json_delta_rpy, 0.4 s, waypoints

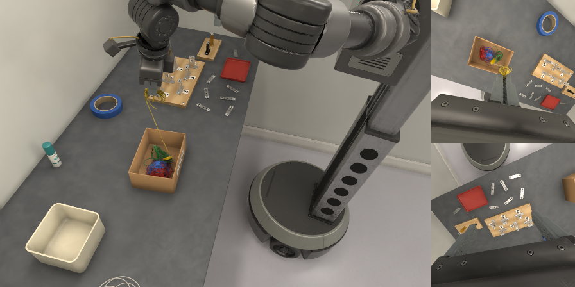R 510 89 332, 0 0 -100, 0 100 0, 110. L 541 501 312, 17 -10 -98, 37 -91 16, 3. Camera 212 991 790, 20 -62 -76, -93 -37 6

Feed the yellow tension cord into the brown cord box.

{"right": {"position": {"x": 0.2, "y": 0.1, "z": -0.2}}, "left": {"position": {"x": 1.2, "y": -0.3, "z": -76.2}, "rotation": {"roll": 1.4, "pitch": 3.0, "yaw": 0.4}, "grip": 0.00}}
